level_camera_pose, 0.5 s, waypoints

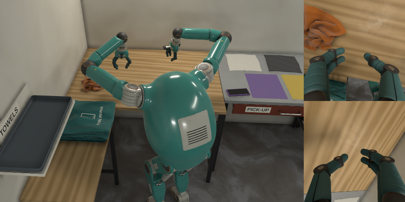R 138 1103 1854, -15 94 30, -42 -33 84, 30, tips 0 -24 145, 12 23 147, -12 23 147. L -201 1100 1722, -7 99 14, 100 7 6, 46, tips 0 32 145, 12 -31 146, -12 -31 146. Base. Camera 2074, 0 63 78, 100 0 0
R535776714485594530458467584030t500500500i500500500m500500500 L450775680493599514600507506046t500500500i500500500m500500500 B500500500

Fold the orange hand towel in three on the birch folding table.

Ri500501500 L432788693498600503579500561046
